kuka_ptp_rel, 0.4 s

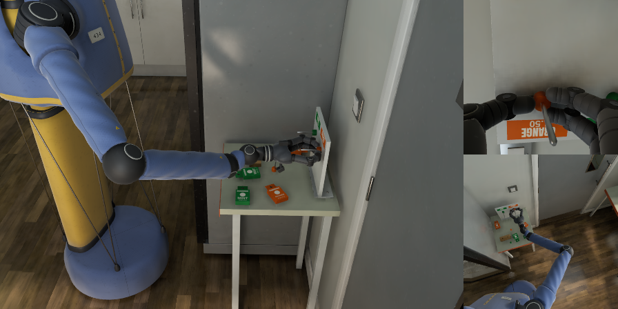R joints 59 33 -99 88 40 -25 -27, 1000 -16 180, 92 40 0, -40 92 0, 12, tips 0 -19 158, 15 16 160, -15 16 160. Torso joints 810. Base. Camera 1072 -1338 1073, -24 78 -58, 95 30 0

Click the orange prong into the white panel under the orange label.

PTP_REL {A1 0.00, A2 0.02, A3 -0.01, A4 0.05, A5 0.03, A6 -0.01, A7 -0.02}
GRIP(14.9)
SET_thumb({thumb_x 0.0, thumb_y -26.0, thumb_z 16.3})
SET_index({index_x 0.0, index_y 22.7, index_z 13.1})
SET_middle({middle_x 0.0, middle_y 23.1, middle_z 12.9})
SET_base({forward -0.3, left -0.1, turn_left -0.04})
